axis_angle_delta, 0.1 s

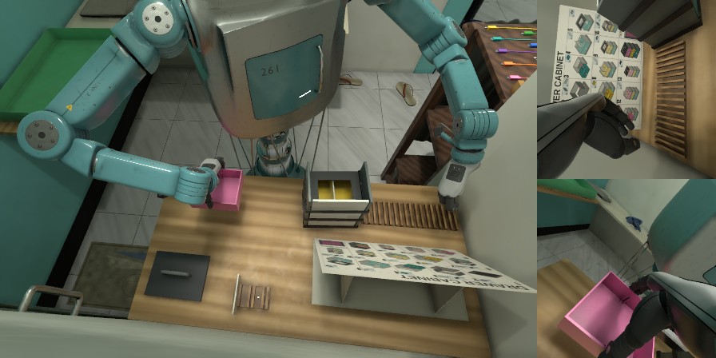R 209 -274 167, 1 -3 -100, -87 50 -2, 96, tips 15 -16 121, 21 109 123, 4 107 124. L 526 316 152, 30 41 -86, -48 84 24, 17, tips 15 -31 125, 21 -62 126, 4 -62 125. Base. Camera 631 -242 878, -46 15 -88, 40 91 -6

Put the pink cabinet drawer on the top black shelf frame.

right position: 2.9 3.4 3.2; rotation: 0.77 -0.17 0.61 0.9; gripper: 9.4; thumb: 0.0 2.1 0.5; index: -0.1 -1.3 0.4; middle: 0.0 -0.7 0.1
left position: 0.0 0.0 0.0; gripper: 1.7; thumb: 0.0 0.0 0.0; index: 0.0 0.0 -0.1; middle: 0.0 0.0 0.0
base: 0.0 0.0 0.0
